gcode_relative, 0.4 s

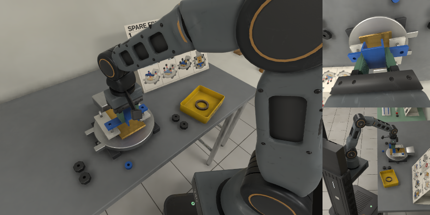R 381 -268 125, 0 -1 -100, 84 55 0, 40. Base. Camera 311 108 529, -8 -70 -71, -100 9 2

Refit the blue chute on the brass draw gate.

G91 G1 X0.0 Y0.1 Z-5.6 A0.0 B0.0 C0.0 S30.0
